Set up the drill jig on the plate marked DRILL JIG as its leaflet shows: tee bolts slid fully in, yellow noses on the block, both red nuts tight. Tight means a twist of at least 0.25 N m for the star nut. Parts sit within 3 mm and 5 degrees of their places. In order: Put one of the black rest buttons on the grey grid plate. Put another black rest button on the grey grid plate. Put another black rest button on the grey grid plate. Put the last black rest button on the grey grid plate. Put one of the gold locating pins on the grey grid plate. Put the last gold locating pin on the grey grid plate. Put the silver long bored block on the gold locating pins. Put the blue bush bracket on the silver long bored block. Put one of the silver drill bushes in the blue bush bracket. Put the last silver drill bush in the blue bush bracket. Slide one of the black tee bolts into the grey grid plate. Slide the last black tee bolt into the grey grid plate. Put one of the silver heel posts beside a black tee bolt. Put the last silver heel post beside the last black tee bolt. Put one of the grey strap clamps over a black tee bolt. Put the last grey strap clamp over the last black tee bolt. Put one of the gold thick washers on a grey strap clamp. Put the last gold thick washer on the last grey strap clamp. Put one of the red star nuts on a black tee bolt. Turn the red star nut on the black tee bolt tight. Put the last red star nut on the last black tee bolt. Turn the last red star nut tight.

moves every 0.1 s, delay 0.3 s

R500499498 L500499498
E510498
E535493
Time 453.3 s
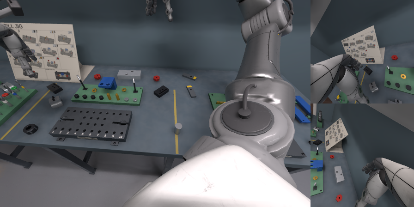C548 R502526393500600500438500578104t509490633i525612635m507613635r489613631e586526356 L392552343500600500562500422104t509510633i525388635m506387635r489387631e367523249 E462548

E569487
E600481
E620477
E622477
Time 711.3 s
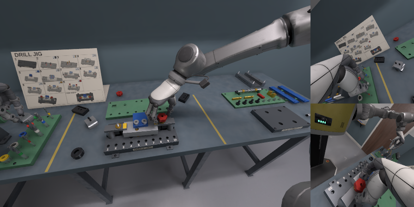C541 R506584330500600500411500455048t513517634i526582636m507581635r489544566e600499319 L390565314500600500538500408006t516466634i517433635m507453580r489457571e351515218 E491541

hold
R501499499500499500500
R501499499500490500500e492501505
R501499499501477500500
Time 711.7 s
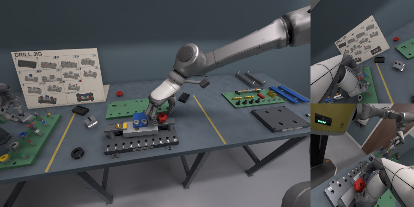C541 R506584330500600500411500455047t513519634i526582636m507582635r489544571e600499319 L390565314500600500538500408006t516466634i517433635m507453580r489457571e351515218 E491541

R500500499501461500500
R500500499500449500500
R501500498499443500500
R501499498500442499500e449507522
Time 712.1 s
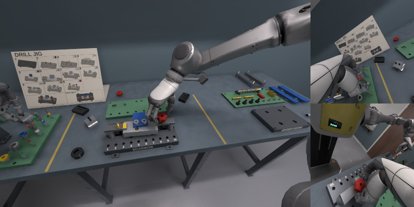C541 R506584331500600501430501429047t513519634i526582636m507582635r489544571e595501323 L390565315500600500538500408006t516466634i517433635m507453580r489457571e351515218 E491541

R501499498500441499500
R501499498500441499500e449500512
R501500498500441499500
R501499499501441499500
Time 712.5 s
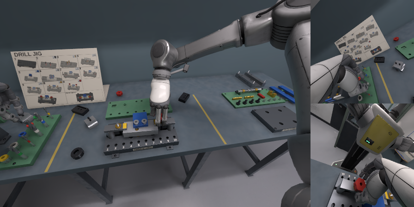C541 R506584330499600500506500400047t513519634i526582636m507582635r489544571e577504332 L390565314500600500538500408006t516466634i517433635m507453580r489457571e351515218 E491541

R501499499501441499500e464492500
R502499499501442499500
R502499499501442499500
R502499499501441499500e486487493
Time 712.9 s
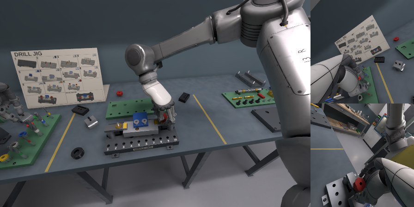C541 R506584330498600499580501439047t513519634i526582636m507582635r489544571e561502333 L390565314500600500538500408006t516466634i517433635m507453580r489457571e351515218 E491541

R502499500501441499500
R501499499501441499500
R501499500501441500500e514487492
R501499500501441501500
